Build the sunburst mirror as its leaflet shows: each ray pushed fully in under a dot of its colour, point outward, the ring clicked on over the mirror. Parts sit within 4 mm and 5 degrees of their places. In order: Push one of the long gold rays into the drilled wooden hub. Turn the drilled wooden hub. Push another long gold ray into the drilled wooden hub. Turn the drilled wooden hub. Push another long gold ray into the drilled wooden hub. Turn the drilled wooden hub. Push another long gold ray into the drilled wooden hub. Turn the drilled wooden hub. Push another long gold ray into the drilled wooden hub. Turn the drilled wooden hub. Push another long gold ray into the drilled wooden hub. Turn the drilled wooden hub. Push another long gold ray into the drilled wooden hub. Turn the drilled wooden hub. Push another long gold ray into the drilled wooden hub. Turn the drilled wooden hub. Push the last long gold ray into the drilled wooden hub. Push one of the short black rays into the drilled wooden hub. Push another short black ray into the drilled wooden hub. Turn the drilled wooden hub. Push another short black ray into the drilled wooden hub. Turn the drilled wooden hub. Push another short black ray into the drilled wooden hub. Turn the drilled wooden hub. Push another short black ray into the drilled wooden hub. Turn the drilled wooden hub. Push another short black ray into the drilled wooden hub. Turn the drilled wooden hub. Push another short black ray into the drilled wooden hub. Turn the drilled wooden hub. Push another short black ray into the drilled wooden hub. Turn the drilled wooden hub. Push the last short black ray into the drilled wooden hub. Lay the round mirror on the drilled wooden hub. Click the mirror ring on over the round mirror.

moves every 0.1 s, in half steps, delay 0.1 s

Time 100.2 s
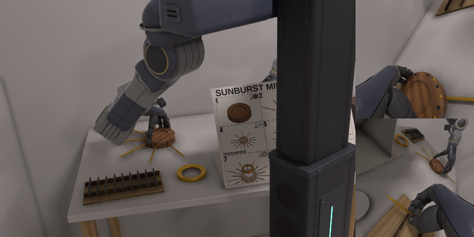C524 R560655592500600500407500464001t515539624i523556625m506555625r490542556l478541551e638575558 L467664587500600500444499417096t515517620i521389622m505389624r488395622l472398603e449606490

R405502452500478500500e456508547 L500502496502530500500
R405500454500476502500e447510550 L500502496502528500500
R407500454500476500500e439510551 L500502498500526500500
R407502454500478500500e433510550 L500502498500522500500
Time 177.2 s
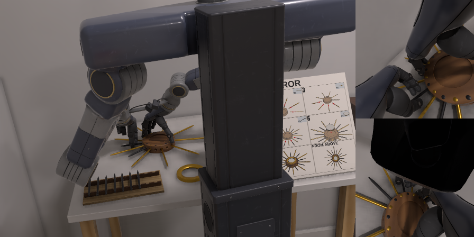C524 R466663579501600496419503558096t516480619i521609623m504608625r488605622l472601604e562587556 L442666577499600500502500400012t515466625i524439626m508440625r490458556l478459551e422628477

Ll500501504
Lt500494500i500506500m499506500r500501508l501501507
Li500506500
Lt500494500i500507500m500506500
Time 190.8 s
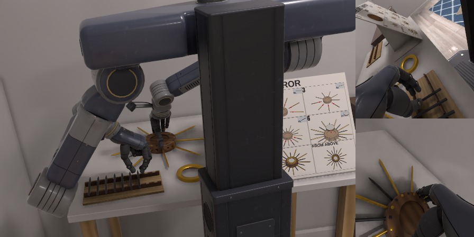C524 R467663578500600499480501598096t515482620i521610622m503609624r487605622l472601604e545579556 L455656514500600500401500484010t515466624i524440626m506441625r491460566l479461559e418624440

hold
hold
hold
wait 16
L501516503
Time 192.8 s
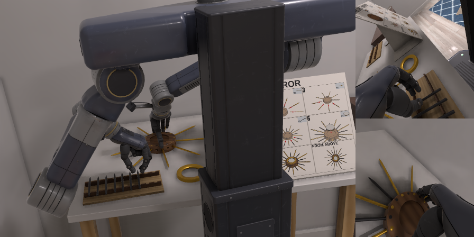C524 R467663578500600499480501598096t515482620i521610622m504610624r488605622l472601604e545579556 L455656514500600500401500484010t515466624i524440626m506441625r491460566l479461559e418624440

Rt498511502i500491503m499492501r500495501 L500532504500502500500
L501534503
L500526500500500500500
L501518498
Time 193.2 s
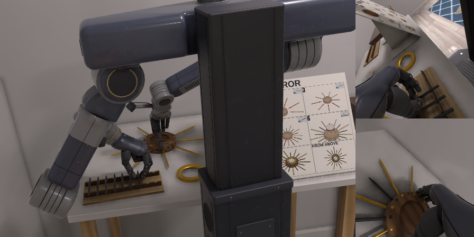C524 R467663578500600499480501598096t514482620i521610622m503609624r487605622l472601604e545579556 L455663514500600500401500484010t515466624i524440626m506441625r491460566l479461559e419625440

L501510498
L503504499
hold
hold
Lt500496500i500505500m500504500
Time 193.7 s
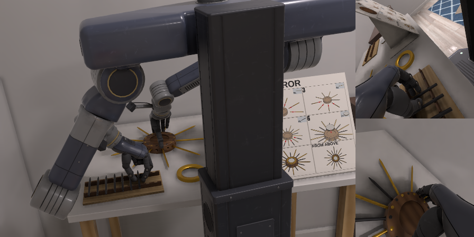C524 R467663578500600499480501598096t514482620i521610622m503609624r487605622l472601604e545579556 L455664514500600500401500484010t515466624i524440626m506441625r491460566l479461559e420625440

Lt500495500m500505500
Li500506500m500505500
Lt500495500i500506500m500505500
Lt500497499i500502499m500501499
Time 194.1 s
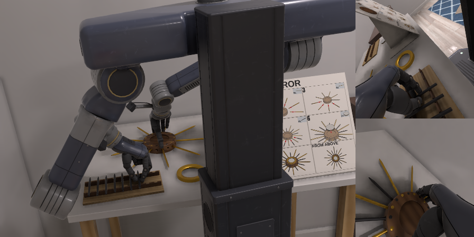C524 R467663578500600499480501598096t515482620i521610622m503609624r487605622l472601604e545579556 L455664514500600500401500484003t515463625i524445627m506445626r491460566l479461559e420625440

Lt501492497i499504498m500503498r499500498l500500498
Lt501486495i498505497m500505497r500500497l501500497
hold
Li498507497m499507497r500500497l501499497
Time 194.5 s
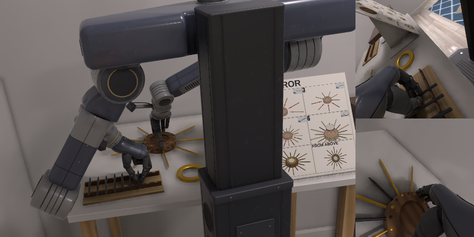C524 R467663578500600499480501598096t514482620i521610622m503609624r487605622l472601604e545579556 L455664514500600500401500484001t515461624i524445626m507445625r491460563l479461557e420625440

Lr500500497
Ll500500498
Lm500506497r500500497l500500498
hold
Lt502487495r500499497l500499498
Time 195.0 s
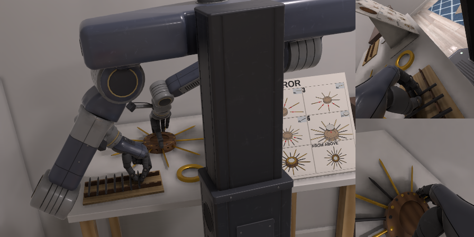C524 R467663578500600499480501598096t514482620i521610622m503609624r487605622l472601604e545579556 L455664514500600500401500484001t515462624i523446625m507445625r491460559l479460553e420625440

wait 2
Lr499499499l500499498
Rt497510502i500492503m501492501r501495501
hold
R502504501502496501500 L501496498r500499499
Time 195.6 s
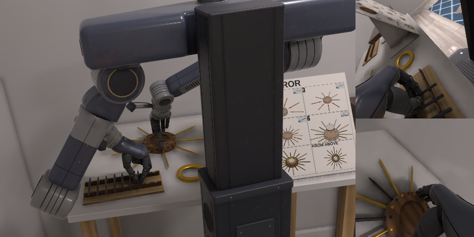C524 R467663578500600499480501598096t514482620i521610622m504609624r487605622l472601604e545579556 L455664514500600500401500484001t515462624i523446625m507445625r490458557l478459551e420625440

R502504501502490501500e503494502 L501488498
R503504499504484500500 L498472508500498500500
R504504500504478500500 L493458521499494502500
R504506500502474501500 L489460533498484503500
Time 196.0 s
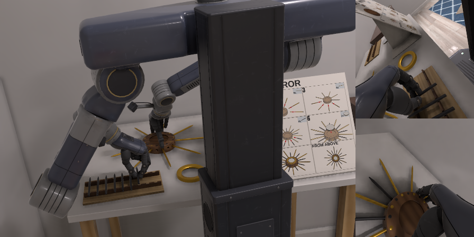C524 R467663578500600499467501594096t517482620i521610622m504609624r488604622l472601604e547578556 L453657518499600500402499480001t515462624i523446625m507445625r490458556l478459551e418625442

R505504503502470501500 L487474541500472504500
R506504501504468500500t493511502 L483486543499466506500
R506504501504466500500e522488505 L482492545499464506500
R505504503503466502500 L481498547499464506500
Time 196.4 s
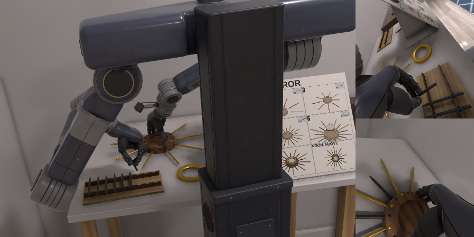C524 R467663578500600499449501586096t517482620i521610622m504609624r488604622l472601604e551576557 L449654526496600498409495459001t515462624i523446625m507445625r490458556l478459551e417625448

R505504503503466502500 L483500548498466508500
R503506502502466501500 L483500548496466507500
R505506503502468501500t493510502r501496501 L480502548497464505500
R505504503503470502500e512492502 L480502548497464505500
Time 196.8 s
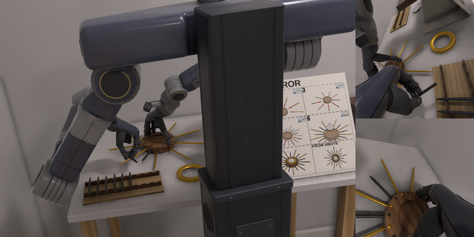C524 R467663578500600498428502570096t516482620i521610622m504609624r488603622l472601604e555574558 L444655538493599493425490434001t515462624i523446625m507445625r490458556l478459551e416626454

R507506504503474502500 L483500548497466505500
R506506506503478502500 L483500548497466505500
R506506506503482502500t494505500i500493502m500496501r500500499 L481502547497466505500
R506506506503486502500t496502500i500494502m500497501r500502499e502496501 L481502547495464504500e488486539
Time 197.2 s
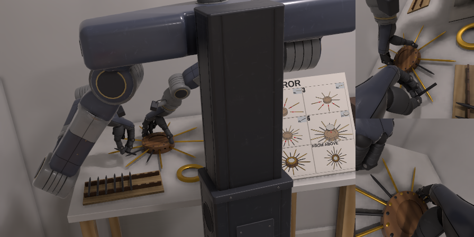C524 R466663578501600498420502560096t516481620i521610623m504608624r488602622l472601604e555571558 L440655547492599488442485420001t515462624i523446625m507445625r490458556l478459551e414625462

L480502548495464504500i499506498r500499500
Ri500495502r499500500 L481502547495466504500
L481500547495466504500
L483500548494466503500
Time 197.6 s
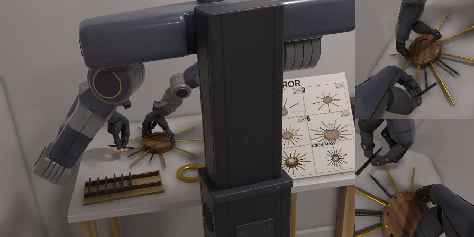C524 R467663578501600499418501557096t515479619i522609623m504607625r488603622l472601604e555570558 L435656557494598481466480408001t515461624i524445626m507445625r490457556l478459551e412622472

R504504500 L483502548495464502500
L484506549495464502500
L489510549495466502500
L500516546496466503500
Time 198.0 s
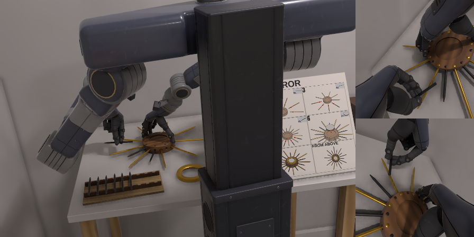C524 R467663578501600499418501557096t515479619i522609623m504607625r487603622l472601604e555571558 L432657568499597475492475404001t515461624i524445626m507445625r490457556l478459551e412619482

L509520542496468503500
L519524531497478501500
Rt497506501m500499500 L524524518499490502500
L521518507e505498512
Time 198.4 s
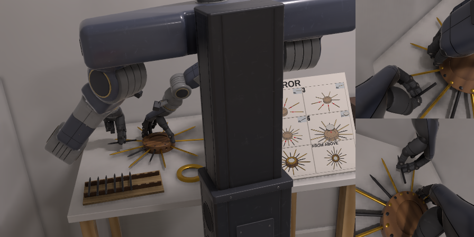C524 R467663578501600499418501557096t515479619i522609623m504607625r487603622l472601604e555571558 L435663575502596472509472404001t515461624i524445626m507445625r490457556l478459551e415618490

L511508501500500500500
L503500499
hold
hold
L501502498506502501500
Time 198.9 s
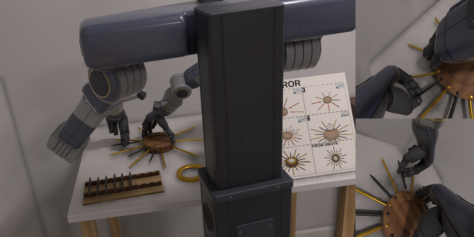C524 R467663578501600499418501557096t515480618i522609623m504608624r487603622l472601604e555571558 L436664576503596472509472404001t515461624i524445626m507445625r490457556l478459551e415618490

L500506500515506502500
L500508500521508503500
L503506499523508504500
L508504498525510505500
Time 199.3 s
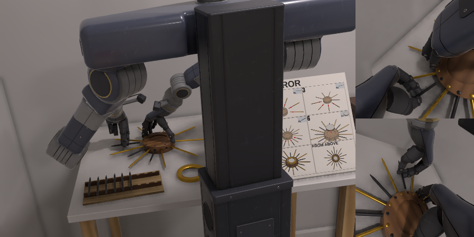C524 R467663578501600499418501557096t515480618i522609623m504608624r487603622l472601604e555571558 L436665576500599486504486401001t515461624i524445626m507445625r490457556l478459551e417622483

L510502499523510504500
L510502499520508502500
Rt498506502 L510500499511504501500
L513500498
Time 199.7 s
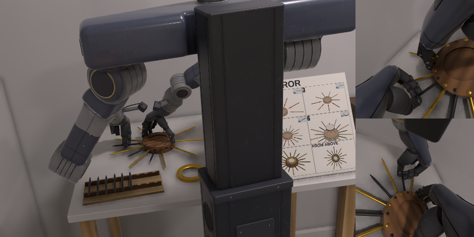C524 R467663578501600499418501557096t515480618i522609623m504608624r487603622l472601604e555571558 L438666577497600500499500400001t515461624i524445626m507445625r490457556l478459551e419627476

L513498501
L513500501
L512498500
L513498498
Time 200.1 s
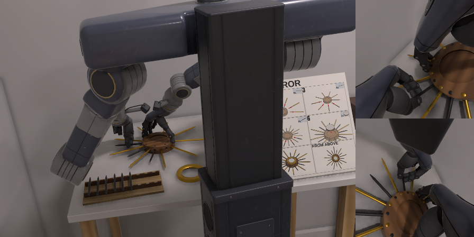C524 R467663578501600499418501557096t515480619i522609623m504608624r487603622l472601604e555571558 L440666577497600500499500400001t515461624i524445626m507445625r490457556l478459551e420627477

L514500499
L514500499
L513498498
L513498498
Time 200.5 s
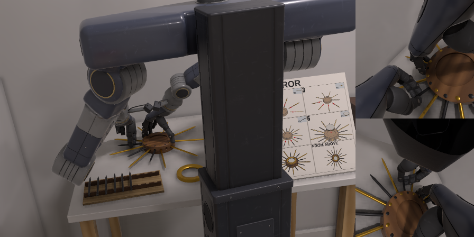C524 R467663578501600499418501557096t515480619i522609623m504608624r487603622l472601604e555571558 L443666577497600500499500400001t515461624i524445626m507445625r490457556l478459551e421627477

L514500499
L513500501
L512498500
L507498499
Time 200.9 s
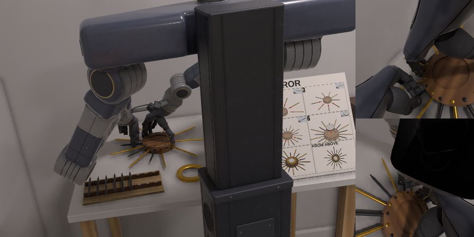C524 R467663578501600499418501557096t515480619i522609623m504608624r487603622l472601604e555571558 L445666577497600500499500400001t515461624i524445626m507445625r490457556l478459551e422628478

hold
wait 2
Lt501493498i499504499m499504498
Lt500499500i500501500m500501500
Lt500501500i500499500m500499500
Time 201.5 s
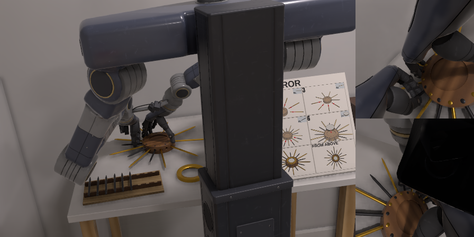C524 R467663578501600499418501557096t515480619i522609623m504608624r487603622l472601604e555571558 L446666577497600500499500400002t515462624i524445626m506445625r490457556l478459551e422628478

Lt500502500i500497500m500497500
Lt500503500i500496500m500496500
Li500497500m500497500
Lt500501500i500498500r500501502l500501501
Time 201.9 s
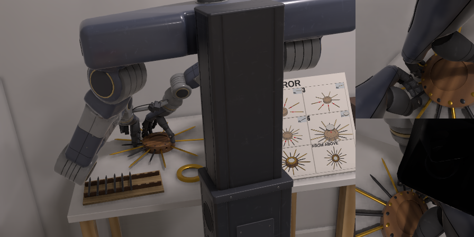C524 R467663578501600499418501557096t515480619i522609623m504608624r487603622l472601604e555571558 L446666577497600500499500400008t515465624i524442626m506442625r490457556l478459551e422628478

Lm500499500r500500504l500502505
L501496498r500501505l500501504
Rt499507502i499495502 L501488498r500501503l500501503
L492478498502502501500t500501500r500503504l501501504e485488503
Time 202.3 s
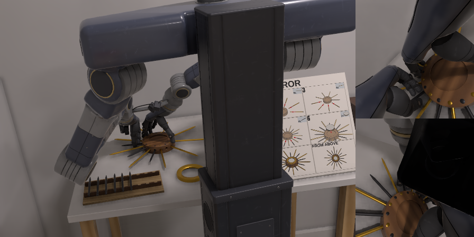C524 R467663578501600499418501557096t515480619i522610623m504608624r487603622l472601604e555571558 L446665577497600500499499400010t515465624i524440626m506441625r490458560l478460555e422627478

L471466498502510501500l501501504
L455458495500522500500r500502503l501500504
L449456490499530497500r500500502
Rt499503501i500497501m500499500 L456464476499536497500
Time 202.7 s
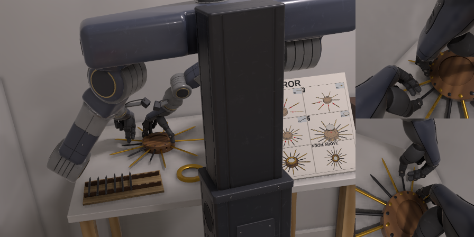C524 R467663578501600499418501557096t515481619i521610623m504608624r487603622l472601604e555570558 L439658576497600500487500401011t515466624i524440626m506440625r490461564l479461559e414622476

Rt500501500i500499500m500499500l500501500 L476480452500538500500r500499501
R504500497503502502500t500499499i500502499m500502499r500502500 L496492438500538500500r500499501
R503492490503508502500t500498499i500503498m500503498r500503500l500502499 L509498434498538499500
R502490488502520501500t500496498i500504497m500504497r500505499l500503498 L515498433498538499500r500500501e496502459
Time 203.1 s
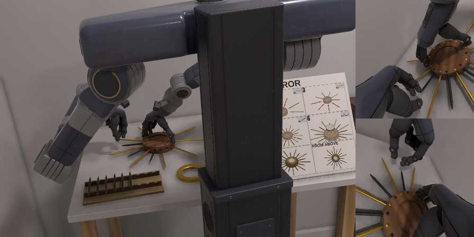C524 R467663578501600500419501558096t515480618i521611622m504610624r487604622l472601604e556571559 L434654566498600501460500408011t515466624i524440626m506440625r490460566l479461560e411622467

R502492492500536500500t500494497i500509494m500509494r500510495l500507496 L520498431498538499500e496500459
R502496497500548500500t501494497i500509494m500511493r500511493l500511492 L520500431498538499500e498500462
R501498498502552501500t499498499i500506496m500508495 L519500433498538499500
R501500498502552501500t499500499m500503498r500508495e467518493 L521502434498538499500
